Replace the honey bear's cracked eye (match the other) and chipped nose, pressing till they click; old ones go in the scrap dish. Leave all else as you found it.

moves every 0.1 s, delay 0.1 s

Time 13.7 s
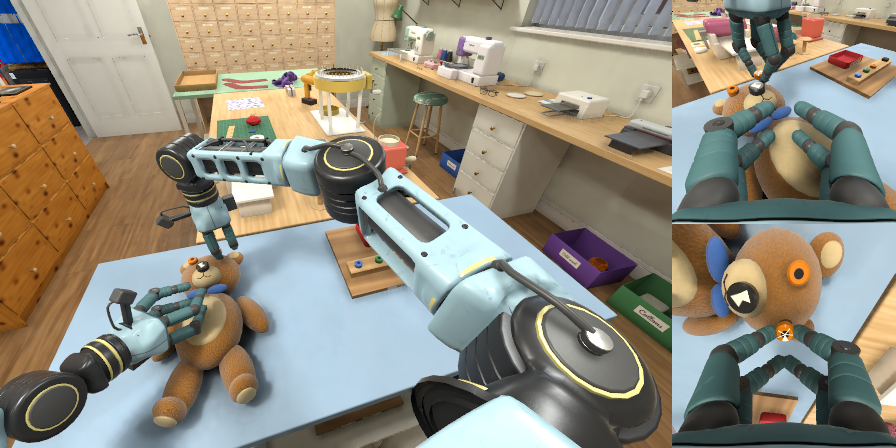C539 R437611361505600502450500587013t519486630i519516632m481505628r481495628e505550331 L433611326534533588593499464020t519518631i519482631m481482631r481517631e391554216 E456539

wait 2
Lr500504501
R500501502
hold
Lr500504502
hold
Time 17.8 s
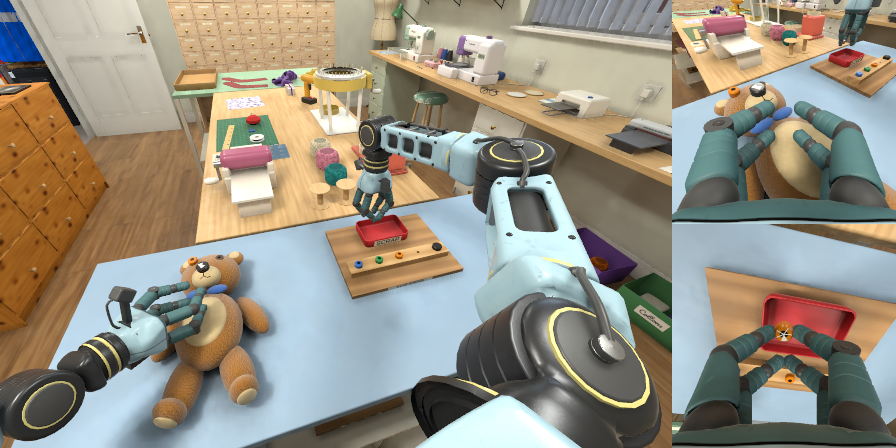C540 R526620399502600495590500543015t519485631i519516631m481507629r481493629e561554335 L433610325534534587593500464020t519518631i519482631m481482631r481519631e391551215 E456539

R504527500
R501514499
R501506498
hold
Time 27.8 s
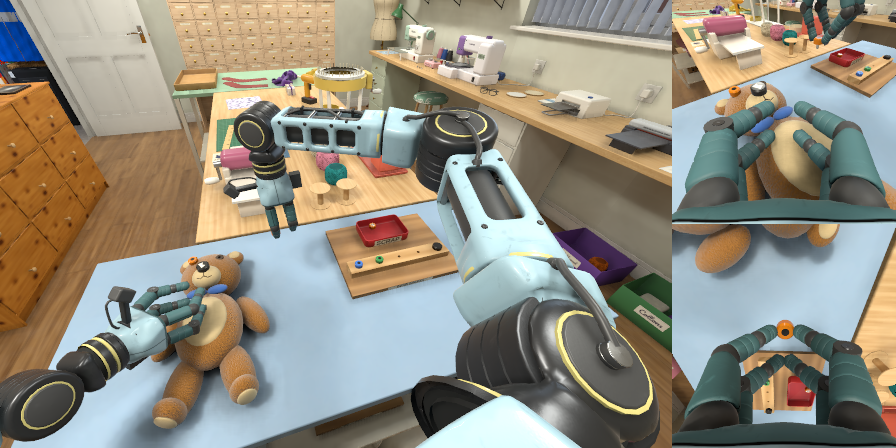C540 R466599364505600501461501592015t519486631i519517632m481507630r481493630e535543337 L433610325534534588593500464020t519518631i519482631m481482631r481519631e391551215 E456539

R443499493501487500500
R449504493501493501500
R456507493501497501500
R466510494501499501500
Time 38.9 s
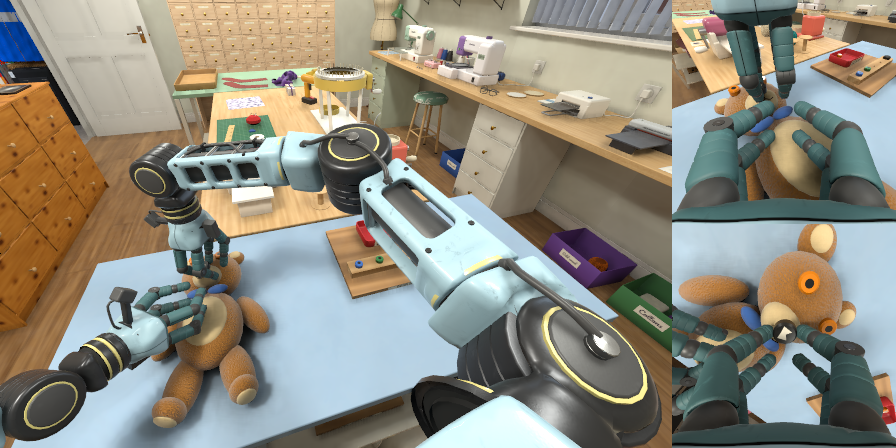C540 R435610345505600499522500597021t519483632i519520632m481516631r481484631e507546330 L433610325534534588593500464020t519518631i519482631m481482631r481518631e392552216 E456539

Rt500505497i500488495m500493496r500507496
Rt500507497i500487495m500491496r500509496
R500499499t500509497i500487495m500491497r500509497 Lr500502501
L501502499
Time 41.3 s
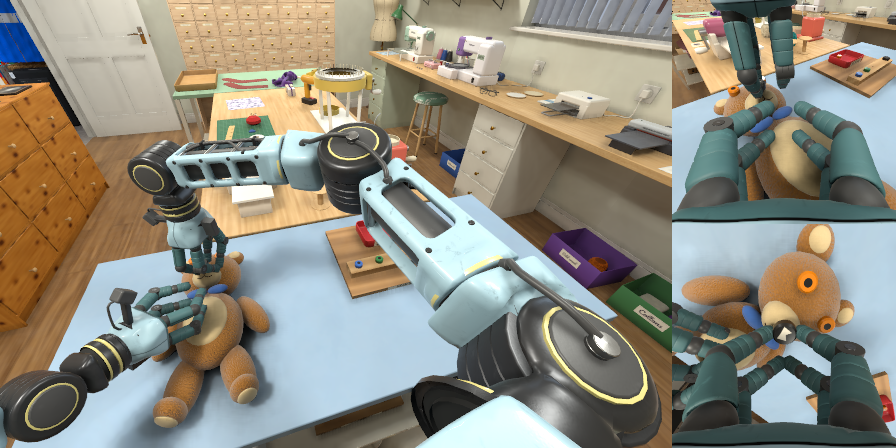C540 R435609345505600499522500597018t519484630i519518631m481505627r481495627e507546331 L433611326534533588593500464020t519518631i519482631m481482631r481517631e391553216 E456539

R500498500 L500509500
R500497500
R500496500
R500496501 Lr500504501
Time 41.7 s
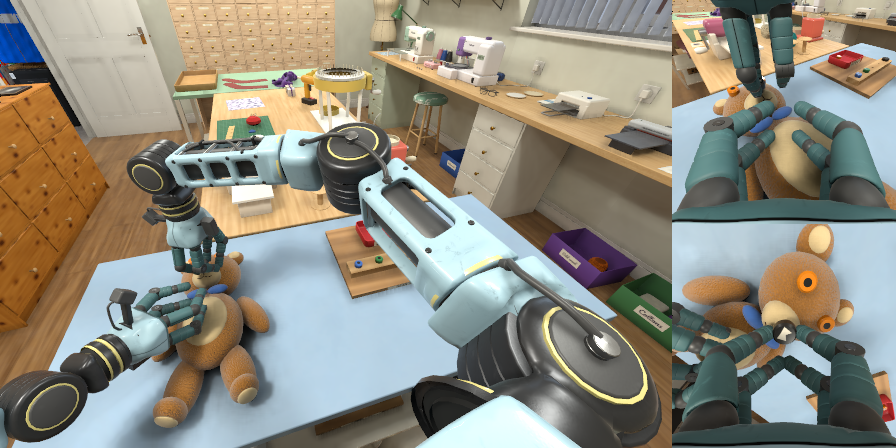C539 R435608346505600499522500597018t519484630i519518631m481505627r481495627e506546331 L433611326534533588593499464020t519518631i519482631m481482631r481517631e391554216 E456539

R501496501 Lr500504502
R501497501
Lr500504502
R500499500
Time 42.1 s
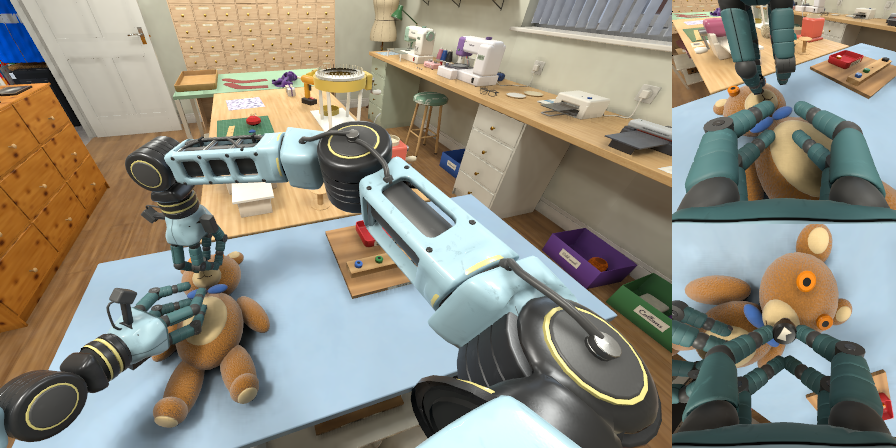C539 R435607346505600499522500597018t519484630i519518631m481505627r481495627e506545331 L433611326534533588593499464020t519518631i519482631m481482631r481518631e391554216 E456539

hold
Lr500505502
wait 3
R500501502
hold
hold
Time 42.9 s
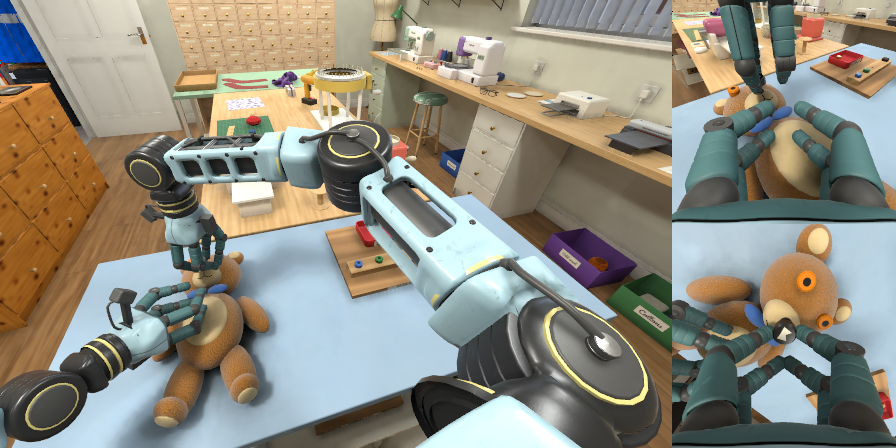C539 R435606346505600499522500597018t519484630i519518631m481505627r481495627e506545331 L433611326534533588593499464020t519518631i519482631m481482631r481518631e391554216 E456539

hold
R500499501t500517494i500472486m500486493r500514493
R500496501t500513496i500476490m500491496r500509496
R500493501t500511497i500480492m500494498r500506498 Lr500506502
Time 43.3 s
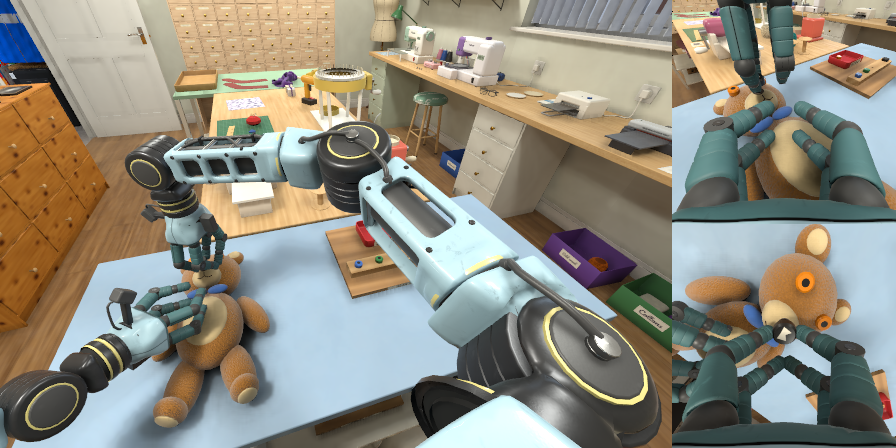C539 R434606346505600499522500597018t519483630i519518631m481506627r481495627e506545331 L433611326534533588593499464020t519518631i519482631m481482631r481518631e391554216 E456539

R501490501t500509498i500483494m500497499r500503499
R505485503t500509498i500485495m500498499r500502499 L501506500
R512481507500501500500t500508498i500487496m500499500r500501500 L501503499
R528484515500503500500i500488496m500500499r500500499e526487509 L501500499
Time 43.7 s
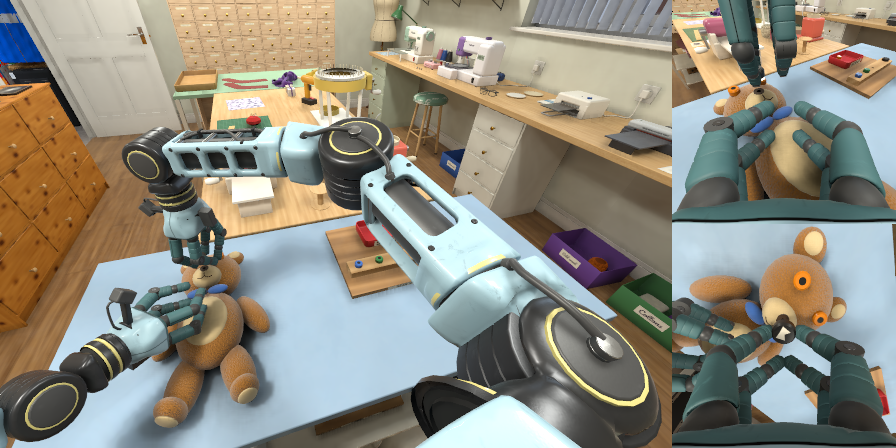C539 R435603346505600499522500597019t519482631i519518631m481507628r481494628e507544330 L433611326534533588593499464020t519518631i519482631m481482631r481518631e391554216 E456539

R545490523500506500500t500507498i500488496m500501500r500499500 L501497499
R557497528499511500500i500489496
R562502530499515500500t500506498 Lr500503501
R564505530500518500500m500501501r500499501 L502498500r500501500
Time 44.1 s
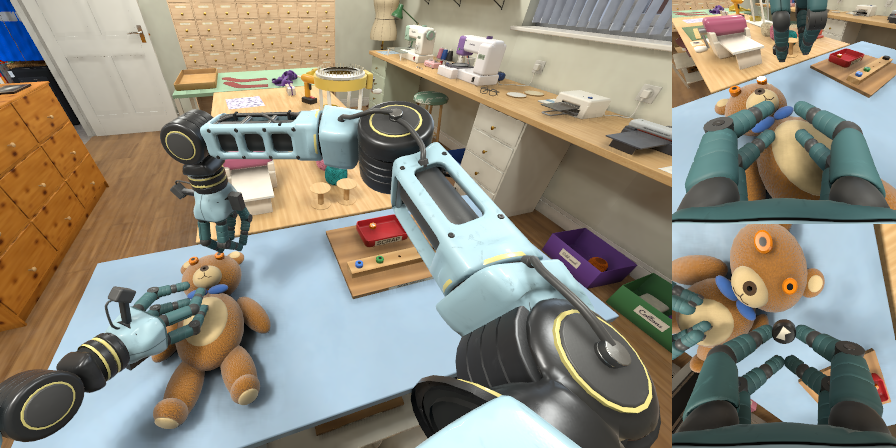C540 R452600355504600498533500595020t519482631i519518631m481508628r481493628e524541335 L433610325534534587593500464020t519518631i519482631m481482631r481522633e392551215 E456539

R563506530500520500500i500490497 Lr500497499
R563506530500521500500e550503504 Lr500496498
R562507530500521500500
R562507530500521499500
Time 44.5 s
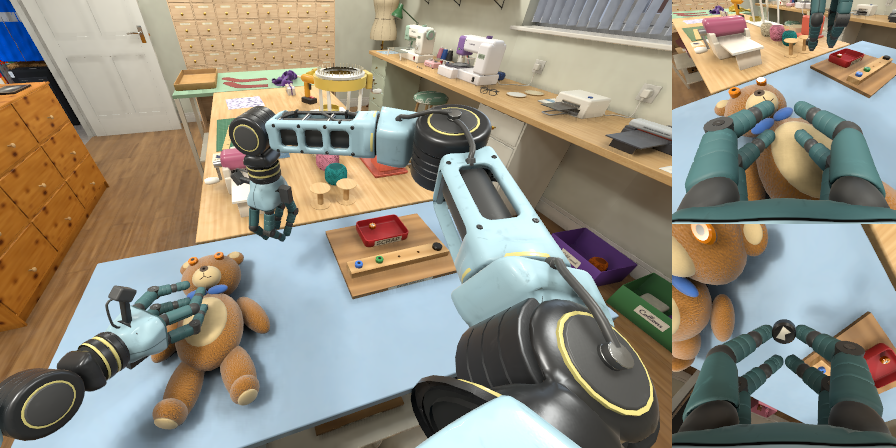C540 R473602365503600497554501584020t519482631i519518631m481509629r481491629e542542337 L433610325534534587593500464020t519518631i519482631m481482631r481519631e391551215 E456539

R562507530500521499500 Lr500499500
R562506531500521499500
R561506531500520500500
R561505531500520499500
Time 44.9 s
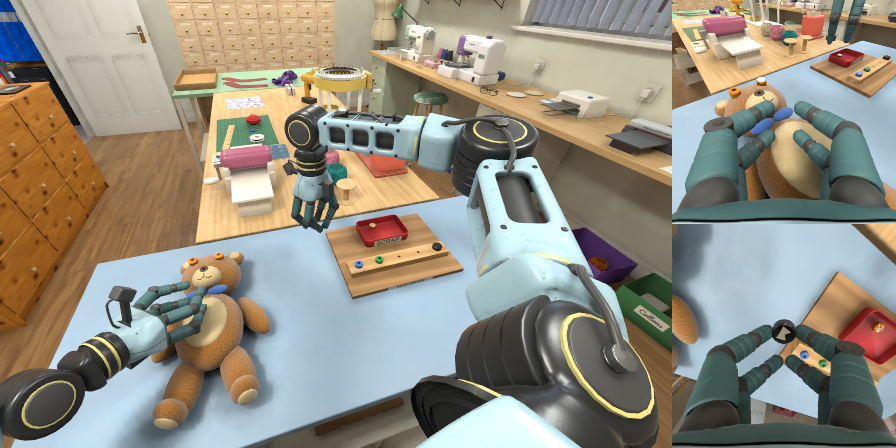C540 R491604375503600496571501571020t519482631i519518631m481509629r481491629e553545336 L433610325534534587593500464020t519518631i519482631m481482631r481518631e391551215 E456539

R561505531500521499500
R561505532500521499500e521505493
R561507532501521499500
R560510531501520499500
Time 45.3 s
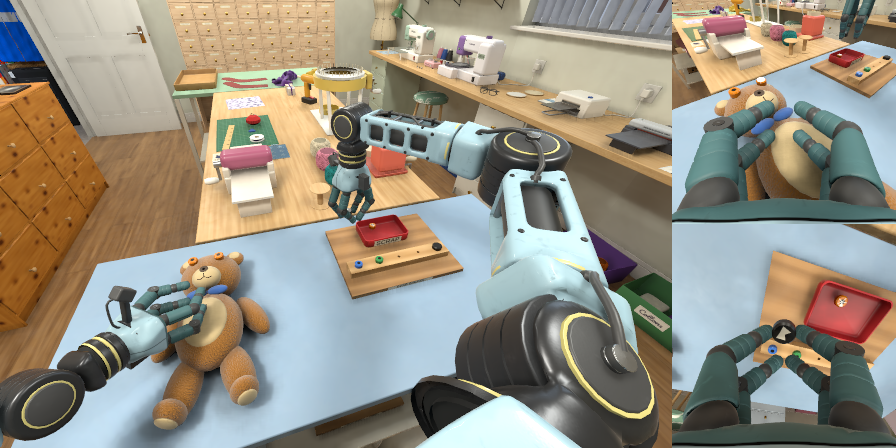C540 R511606386502600495586501552020t519482631i519518631m481509629r481491629e563548334 L433610325534534587593500464020t519518631i519482631m481482631r481518631e391551215 E456539

R558515530500519499500
R552527527500515499500
R543539522500511499500
R529546515501506499500
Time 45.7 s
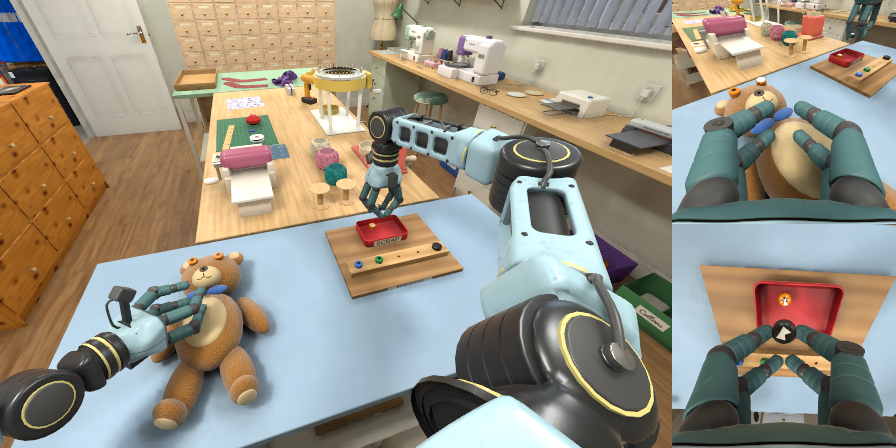C540 R532614397501600494595501532020t519482631i519518631m481509629r481491629e567552332 L433610325534534588593500464020t519518631i519482631m481482631r481518631e391551215 E456539

R516546508
R507537503
R503527500
R501514499501500500500
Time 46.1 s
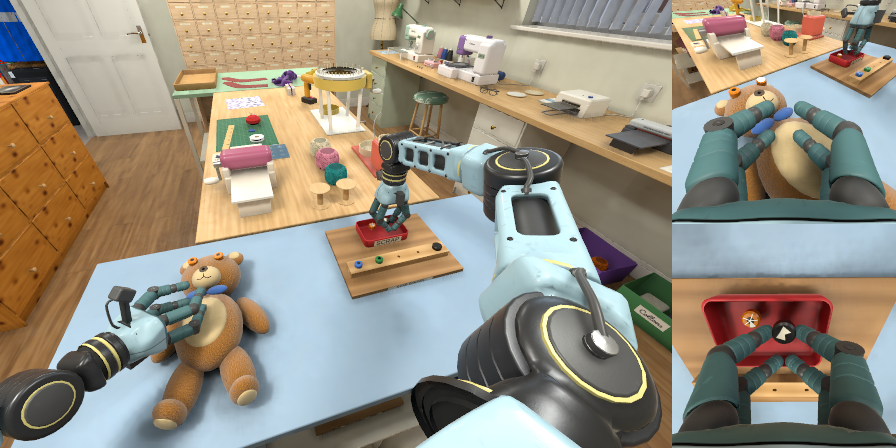C540 R536627399502600494596500529020t519482631i519518631m481509629r481491629e566555333 L433610325534534588593500464020t519518631i519482631m481482631r481518631e391551215 E456539

R500506499
hold
hold
hold
hold
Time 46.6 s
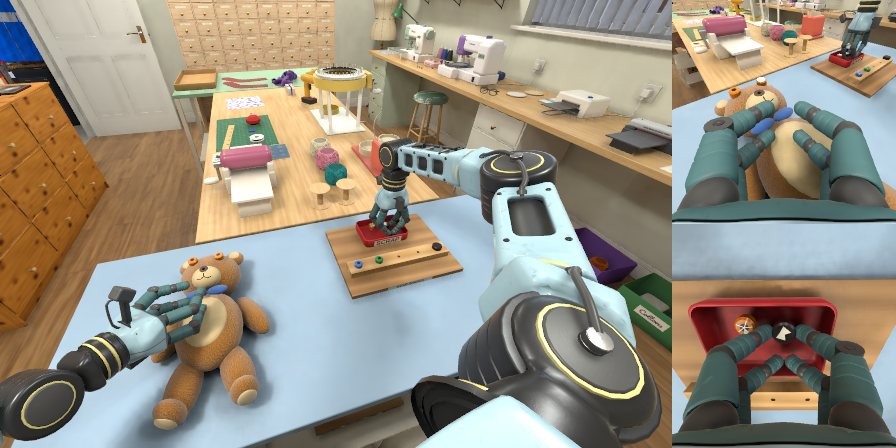C540 R537630399501600495596500529020t519482631i519518631m481509629r481491629e565556333 L433610325534534588593500464020t519518631i519482631m481482631r481518631e391551215 E456539

hold
R499498497 L500499498
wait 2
R500498497 L500499498
hold
